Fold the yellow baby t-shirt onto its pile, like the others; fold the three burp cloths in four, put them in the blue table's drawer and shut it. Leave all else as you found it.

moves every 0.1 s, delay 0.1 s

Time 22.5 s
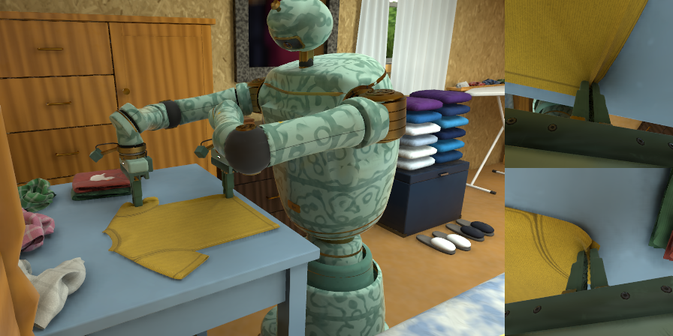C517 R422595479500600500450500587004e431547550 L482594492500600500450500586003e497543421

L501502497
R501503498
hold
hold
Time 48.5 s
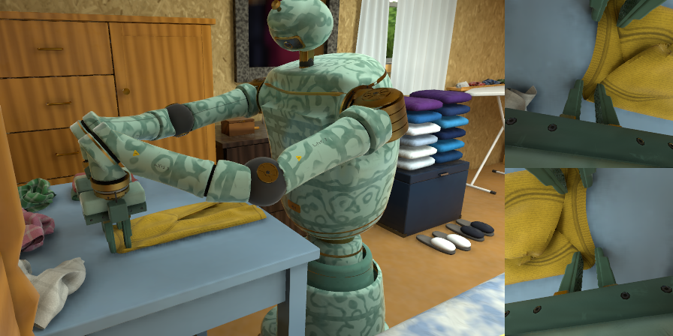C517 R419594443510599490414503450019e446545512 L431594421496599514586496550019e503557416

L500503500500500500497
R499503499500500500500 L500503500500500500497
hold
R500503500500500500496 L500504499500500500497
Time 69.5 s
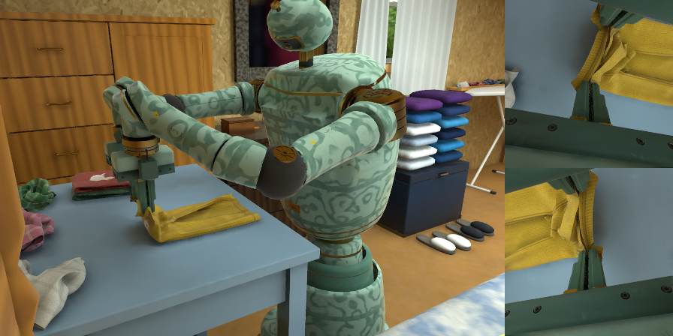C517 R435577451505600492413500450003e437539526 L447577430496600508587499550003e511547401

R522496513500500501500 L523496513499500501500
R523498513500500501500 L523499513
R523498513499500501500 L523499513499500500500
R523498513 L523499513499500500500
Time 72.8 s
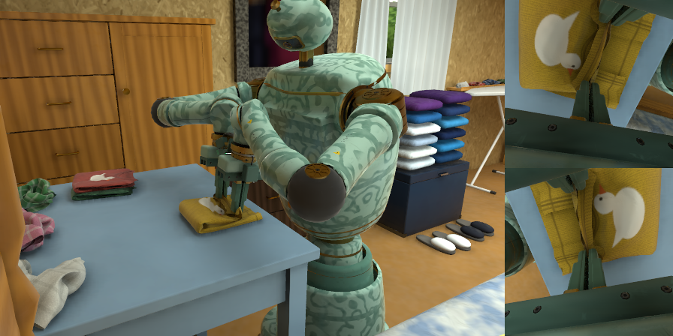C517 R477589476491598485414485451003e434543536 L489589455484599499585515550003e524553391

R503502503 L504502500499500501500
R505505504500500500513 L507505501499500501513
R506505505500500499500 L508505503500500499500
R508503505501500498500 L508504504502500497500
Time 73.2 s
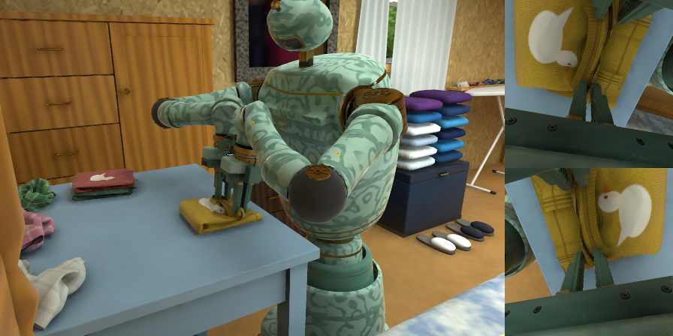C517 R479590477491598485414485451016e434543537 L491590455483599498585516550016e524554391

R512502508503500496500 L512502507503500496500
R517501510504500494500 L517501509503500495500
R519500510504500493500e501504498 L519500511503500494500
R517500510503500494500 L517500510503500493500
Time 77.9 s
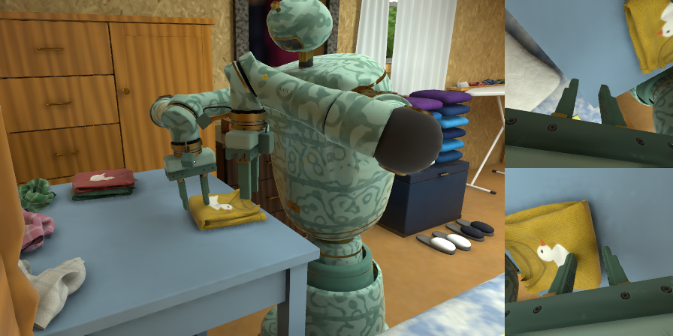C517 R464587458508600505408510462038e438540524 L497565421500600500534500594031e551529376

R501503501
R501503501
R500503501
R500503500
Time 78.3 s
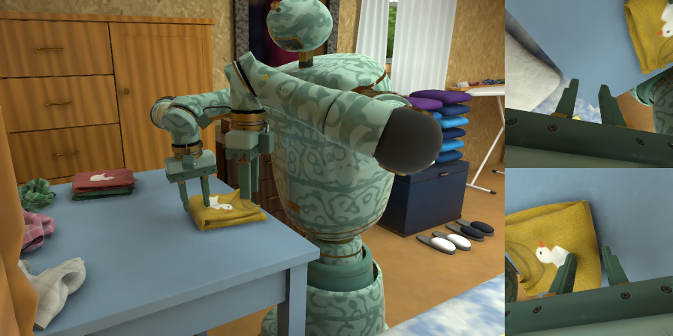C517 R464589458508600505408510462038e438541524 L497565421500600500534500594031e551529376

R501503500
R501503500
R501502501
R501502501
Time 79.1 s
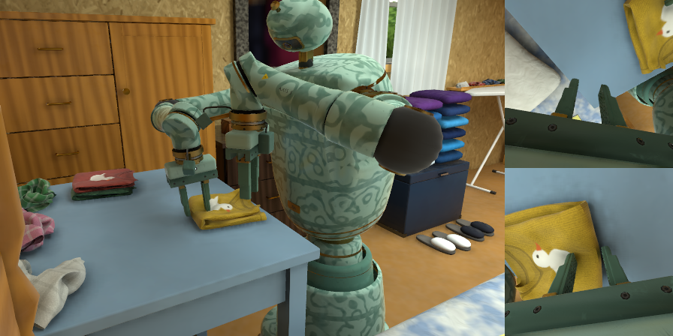C517 R465591458508600505408510462038e438543524 L497565421500600500534500594031e551529376

R500503501500500500503
R500503501
R501503501
R501502500
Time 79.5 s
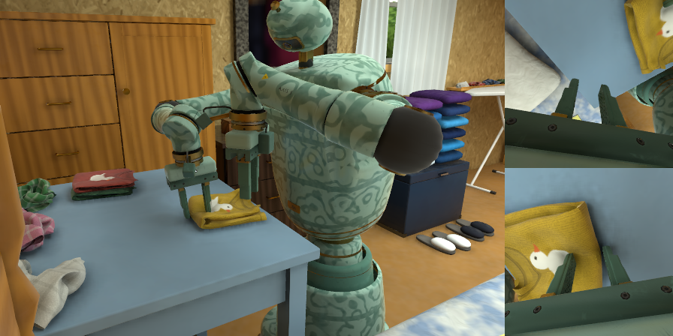C517 R465593458508600505408510462041e438544524 L497565421500600500534500594031e551529376

hold
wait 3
R501501501
R501502501
hold
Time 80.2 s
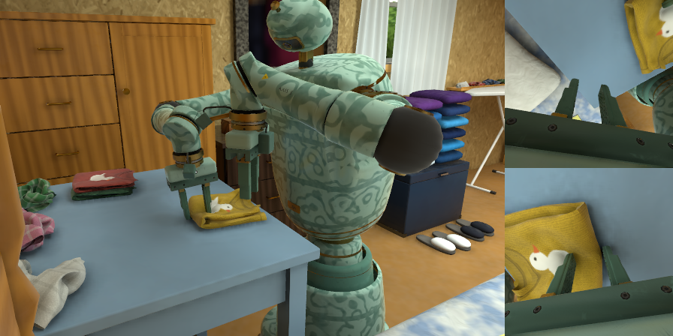C517 R465594458509600505408510462041e438544524 L497565421500600500534500594031e551529376

R501501500
R502502501
R503502501500500500495
R503501502
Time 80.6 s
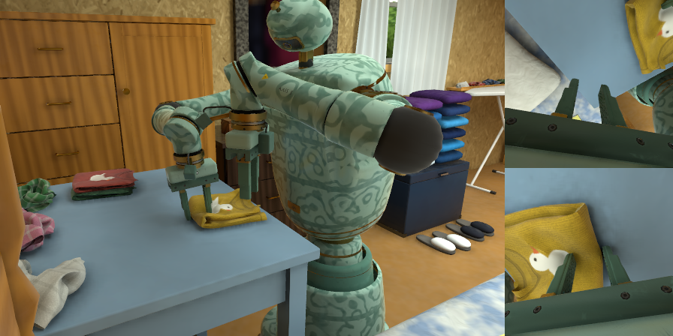C517 R465594459509599505408510462041e438544524 L497565421500600500534500594031e551529376

R503501502500500500491
hold
R502502501500500500495 L500499500
R503502501
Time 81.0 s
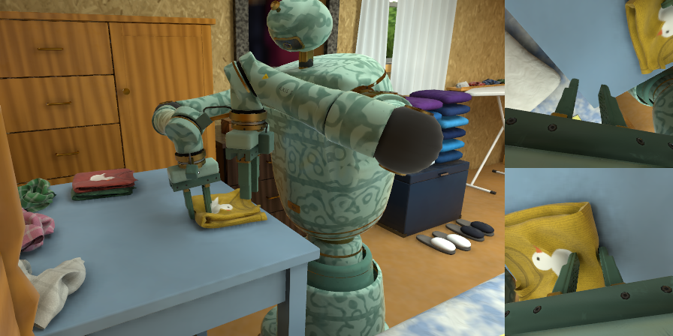C517 R466594459509599505408510462026e438544524 L497565421500600500534500594031e551529376

R503502501500500501495
R503502502
R503502502500500500494
hold
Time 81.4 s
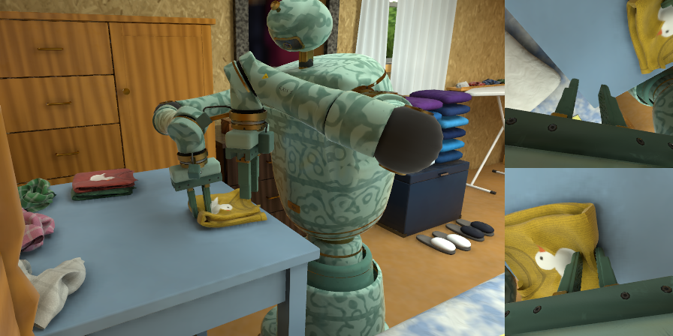C517 R467594459509599505408510462016e438544524 L497565421500600500534500594031e551528376

R502502501500500500495
R503502501
R503503501500500501496
hold
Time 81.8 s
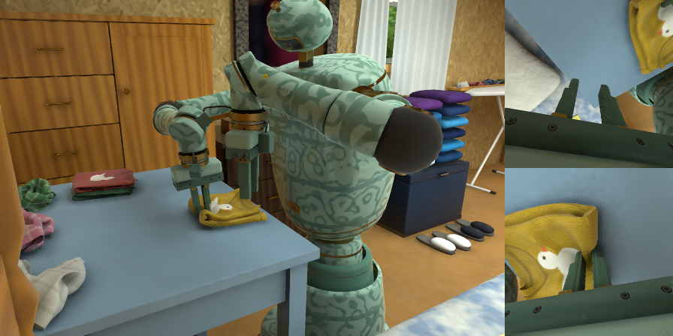C517 R468594460509600505408510462008e438544524 L497565421500600500534500594031e551528376

R501502501
hold
hold
R501503501
hold
hold
hold
hold
hold
hold
hold
hold
R501502501
hold
R501503501
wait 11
R501502501
hold
R501503501
hold
hold
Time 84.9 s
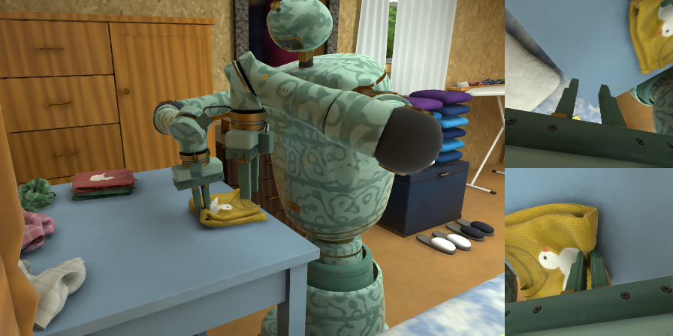C517 R468594460508600505408510462008e438544524 L497565421500600500534500594031e551528376

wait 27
R500495500
R499489501
R498480501500501500500
R497473501500501501500
R497469502500500502500
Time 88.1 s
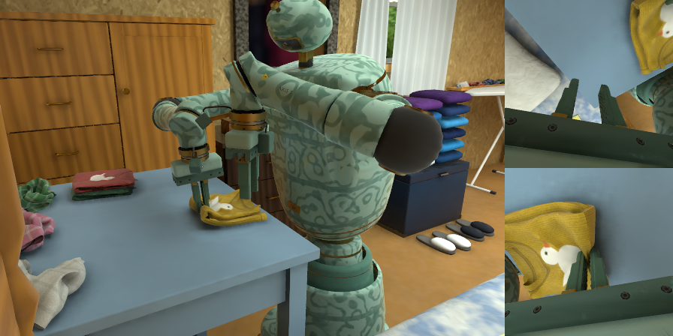C517 R467588460508600505408510463007e437538524 L497565421500600500534500594031e551528376

R497468503499499502500
R496468504498499503500
R496468505498500503500e499478505
R496469506499500503500
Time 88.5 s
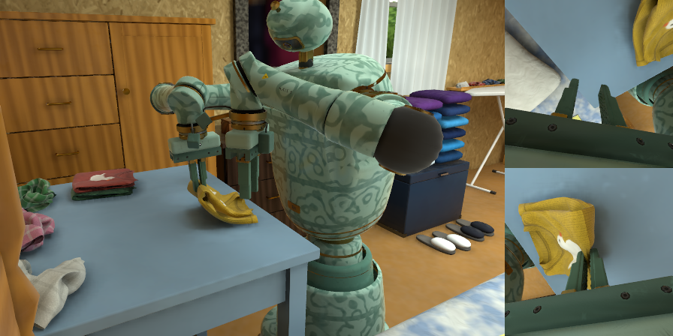C517 R466575461505600503408505462007e437527526 L497565421500600500534500594031e551528376

R495471507499499503500
R494474508498499503500
R492477509498500503500
R489479512499500503500
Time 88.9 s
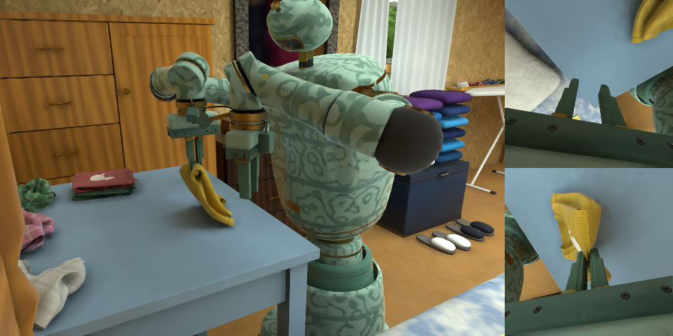C517 R463563464500600500408500461007e436519530 L497565421500600501534500594031e551528376

R486480514499500503500
R483480517499500502500
R481482519499500502500
R479483520499500503500e496494522
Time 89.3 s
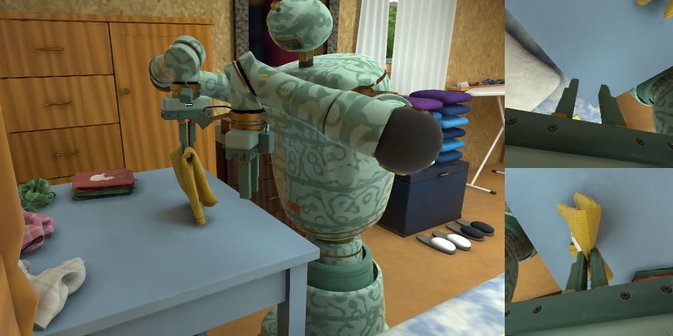C517 R457555470497600498408496461007e435514539 L497565421500600501534500594031e551528376

R478484521499500503500
R476486521499500502500
R476489522499500502500
R478492522499500502500
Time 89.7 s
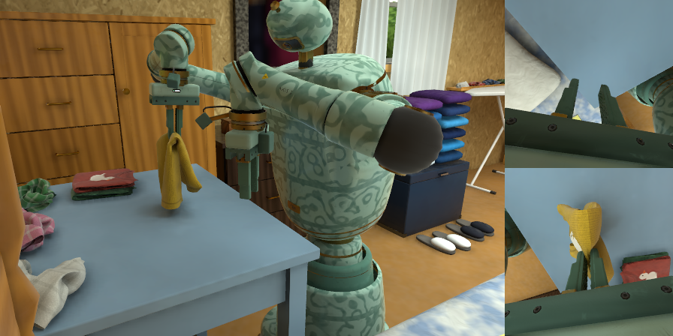C517 R449549477494600496408493461007e433513547 L497565421500600501534500594031e551529376

R479494521500500502500
R479496521500500502500
R479497521
R479497521
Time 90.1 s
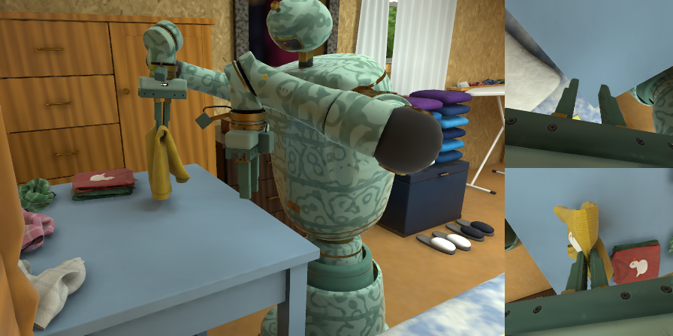C517 R438547487491599495408490461007e432513559 L497565421499600501534500594031e551529376

R479497522e499508518
R479498522e500507519
R479499522e501505519
R480498520e501505516
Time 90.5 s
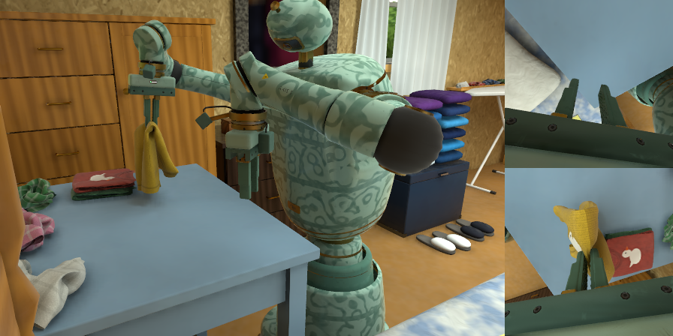C517 R430546495491599495408490461007e432516566 L497565421500600501534500594031e551529376

R483499518e501506514
R486499515e502501512
R490499511e502499509
R495500506e501499504
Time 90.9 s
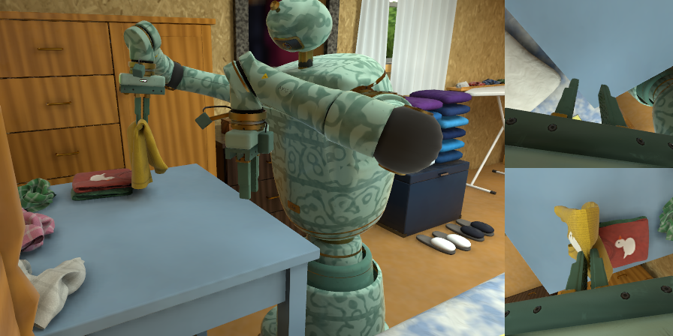C517 R423546503491599495408490461007e433517572 L497565421500600500534500594031e551528376

Re501498502
hold
hold
hold
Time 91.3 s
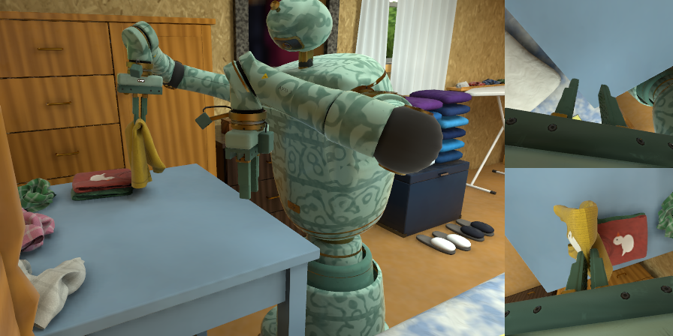C517 R422546504491599495408490461007e433517574 L497565421500600500534500594031e551528376

hold
hold
hold
hold
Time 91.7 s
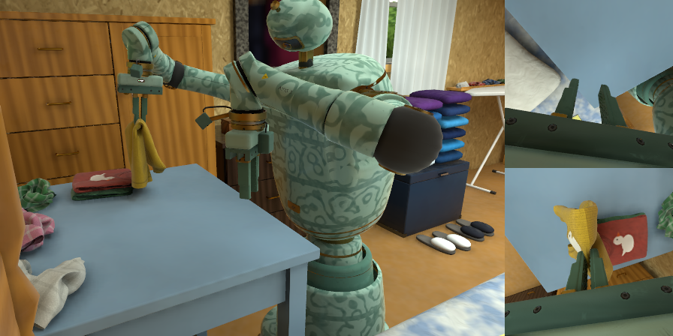C517 R422546504491599495408490461007e433517574 L497565421500600500534500594031e551528376

hold
hold
hold
hold
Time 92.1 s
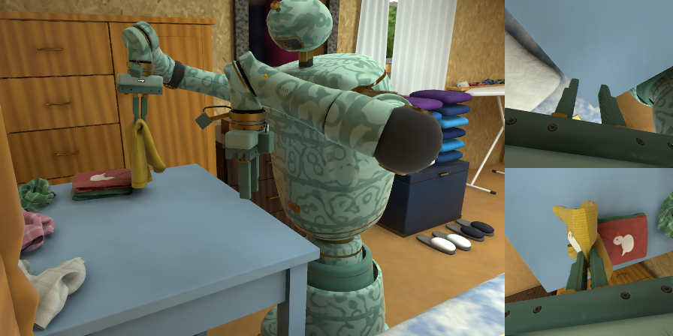C517 R422546504491599495408490461007e433517574 L497565421500600500534500594031e551528376

hold
hold
hold
hold
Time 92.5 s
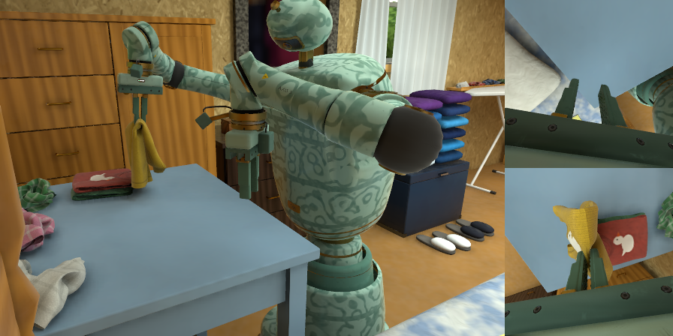C517 R422546504491599495408490461007e433517574 L497565421500600500534500594031e551528376

hold
R498496504
R496493507
R493491512
R491490515e505491512
R490492516
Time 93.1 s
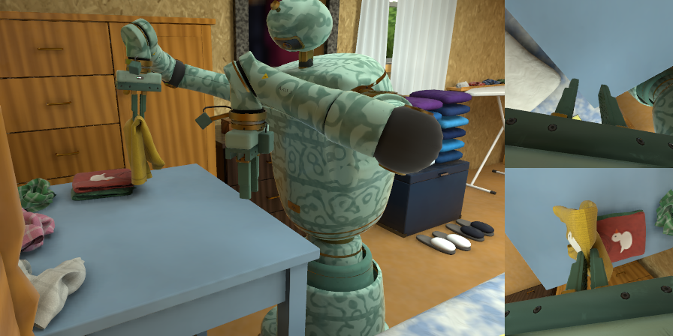C517 R420544507491599495408490461007e434516576 L497565421500600500534500594031e551528376

R489494516
R488497517
R486498519501500499500
R485500519
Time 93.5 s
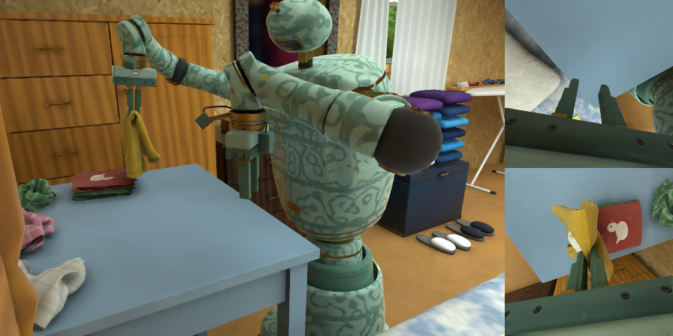C517 R415541513491599495408490461007e435515581 L497565421500600500534500594031e551529376

R485501517e504500511
R488503512501500499500e503499507
R489504507e500499500
R488508500501500499500
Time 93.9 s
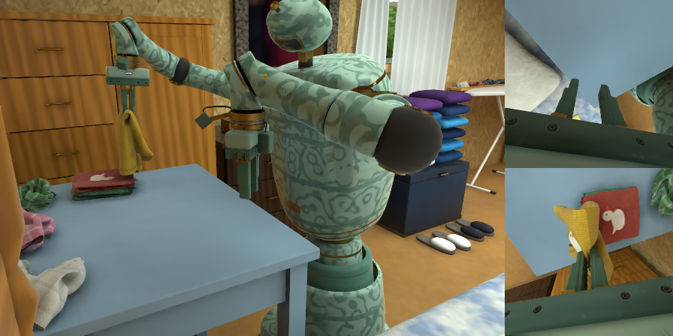C517 R408542521493600496408492461007e437515584 L497565421499600500534500594031e551528376

R486511496501500499500
R486513494501500498500
R486514493501500498500
R485514493
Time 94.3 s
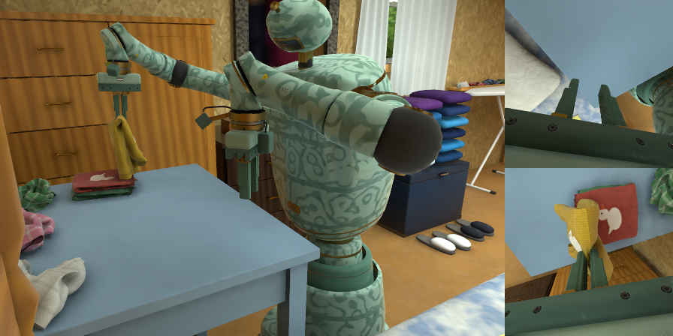C517 R402547519496600498408495461007e434518580 L497565421500600500534500594031e551529376

R485512493501500499500
R485511494501500499500
R485511494501500499500
R485511494501500499500
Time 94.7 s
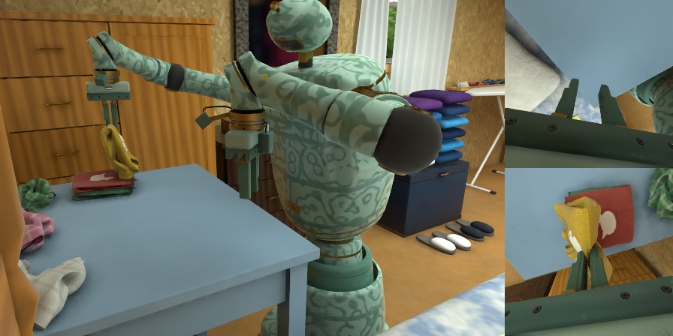C517 R397552516498600499408498461007e433520575 L497565421500600500534500594031e551529376

R485511493501500498500
R485511493
R486512494500500499500
R487513494501500499500
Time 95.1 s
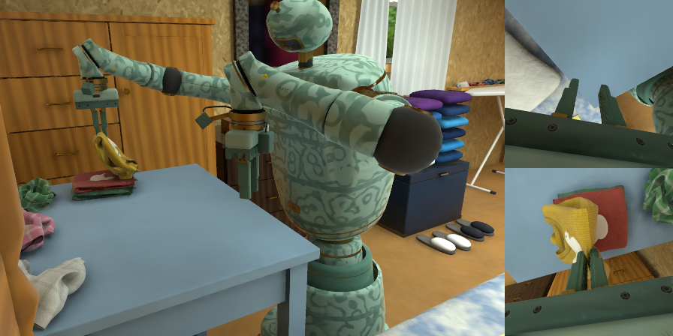C517 R389558513501600501408501461007e431523567 L497565421500600500534500594031e551529376

R487513494501500498500
R487514494501500498500
R488514495501500498500
R489515495501500499500
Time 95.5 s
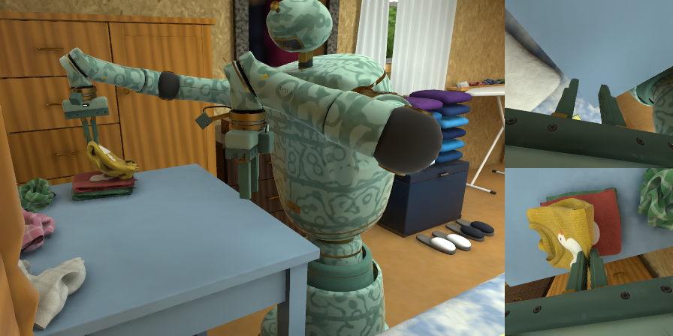C517 R384563511504600502408504461007e430525561 L497565421500600500534500594031e551529376

R489515494501500499500
R489516495501500498500
R490516495502500498500
R492517496
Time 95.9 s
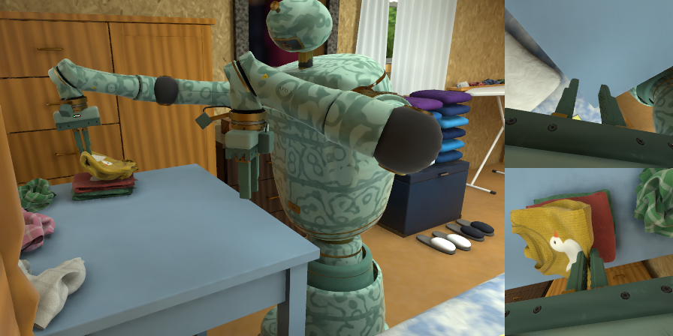C517 R379570509508600504408509461007e430529549 L497565421500600500534500594031e551529376

R492517496501500499500
R493516498501500498500
R495515498
R496512498
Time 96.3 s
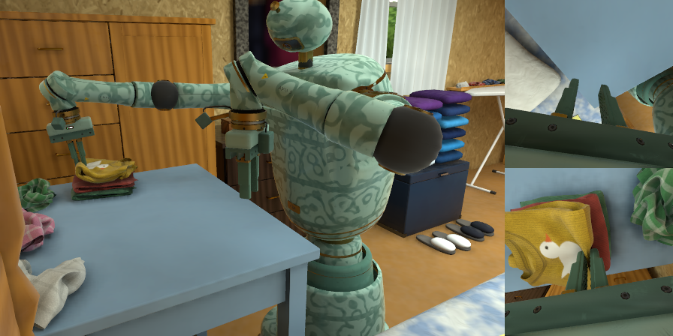C517 R376578507511599506409512461007e432531540 L497565421500600500534500594031e551529376

R497509499500500500500
hold
hold
hold
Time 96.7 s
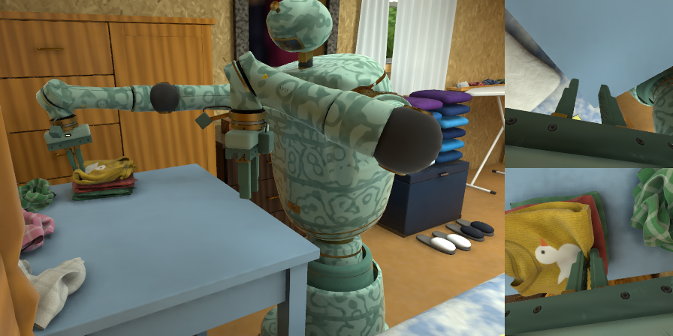C517 R375581507511599506409513461007e432532537 L497565421500600500534500594031e551529376

hold
hold
R499498499500500501500
R497496498499500503500
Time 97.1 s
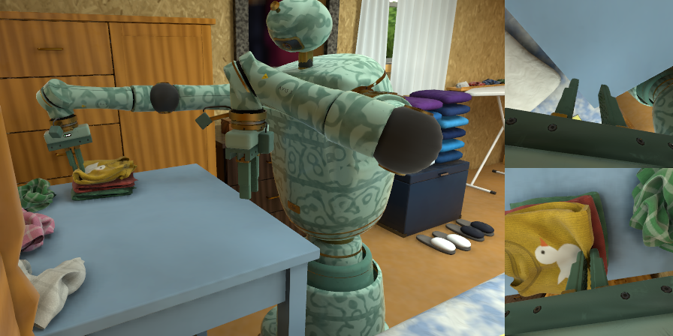C517 R374581507510599506409512461007e432532537 L497565421500600500534500594031e551529376

R495495497497500505500
R493496497496500506500
R492499498497500505500
R492501497498500504500
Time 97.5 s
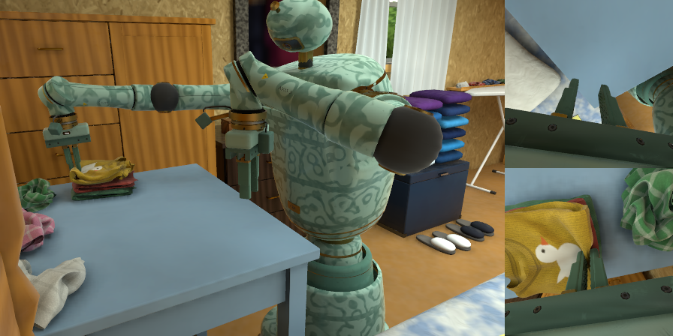C517 R372579505504600502408504461007e431532541 L497565421500600500534500594031e551529376

R494502497498500503500
R496501498
R498500500499500501500
hold
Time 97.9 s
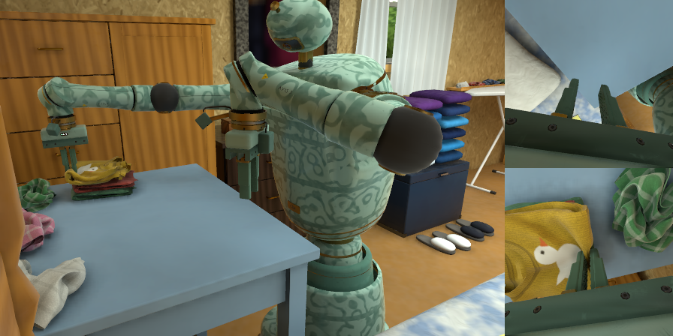C517 R369580505500600500408501461007e432532540 L497565421500600500534500594031e551529376

hold
R506501503501500498500
R511502505503501496500
R513504506504501494500
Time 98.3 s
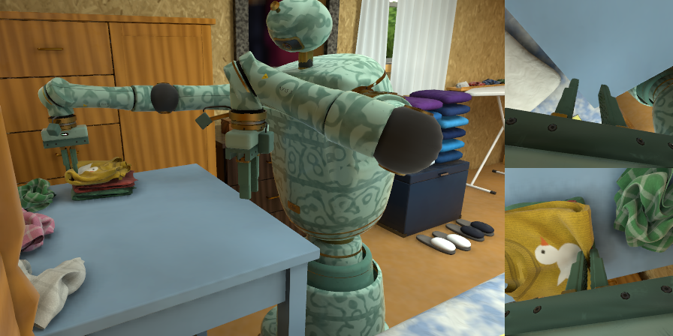C517 R371581506503600502408503461007e431533542 L497565421500600500534500594031e551529376

R512505505503500494519
R506502502501499497500
R499495500499500501504
R497484499498500504500
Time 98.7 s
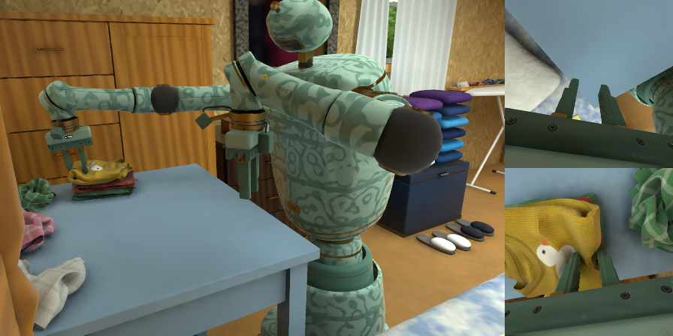C517 R374582506507600504408508461030e431534542 L497565421500600500534500594031e551529376

R499475499497501505500
R503473501497505506500
R507475504497510506500
R513478507496512505500
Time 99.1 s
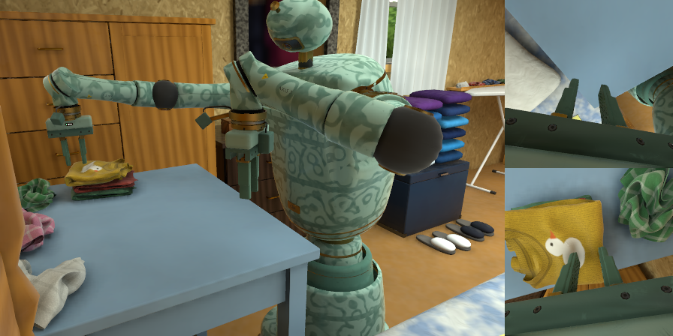C517 R375571507499600500405499468030e430530552 L497565421500600501534500594031e551529376

R518479510496512505500
R522482512496512505500
R523485512496512505500
R522490511495513504500
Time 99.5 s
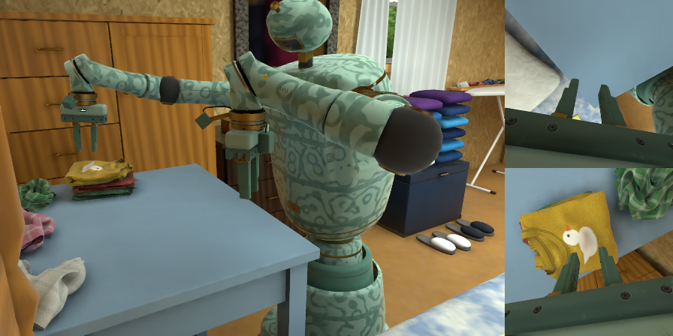C517 R383564511490599495402489485030e431529569 L497565421500600501534500594031e551529376

R520495510495513503500
R519498509494514503500
R519499508493515503497
R519499508493515502500
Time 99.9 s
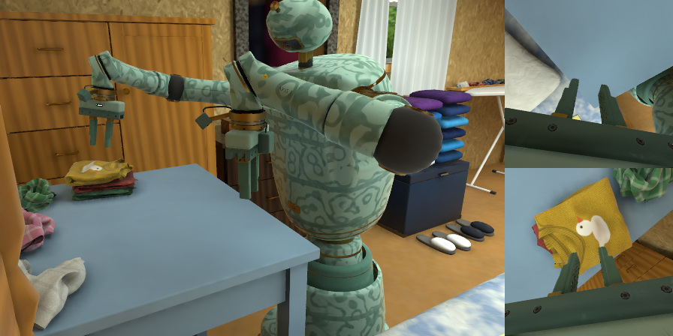C517 R391563514483598489402483506027e433529581 L497565421500600501534500594031e551529376

R519500508493515502500
R518500508493515503500
R518500508494515503500
R517499507494515502500
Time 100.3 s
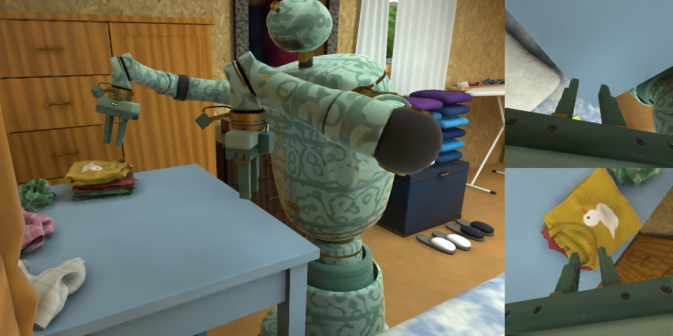C517 R398563518476596484406481529027e437529591 L497565421500600501534500594031e551529376

R516499506493515502497
R515500506493515503500
R514500507493515503500
R513501506493515502500
